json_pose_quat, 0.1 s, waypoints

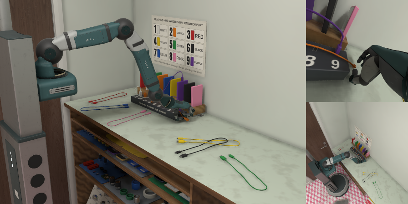R 687 -189 19, 34 4 -94, 83 -49 27, 15, tips 17 26 106, 17 68 108, 7 43 74. Base. Camera -550 -1573 732, 56 76 -32, 80 -60 -1
{"arm": {"position": [0.687, -0.189, 0.019], "rotation": [0.068, 0.848, 0.501, 0.157], "gripper": 0.015, "thumb": [0.017, 0.026, 0.106], "index": [0.017, 0.068, 0.108], "middle": [0.007, 0.043, 0.074]}, "base": [0.000, 0.000, 0.000]}

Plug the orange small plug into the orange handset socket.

{"arm": {"position": [0.691, -0.187, 0.012], "rotation": [0.071, 0.846, 0.504, 0.160], "gripper": 0.014, "middle": [0.007, 0.043, 0.073]}, "base": [0.000, 0.000, 0.001]}
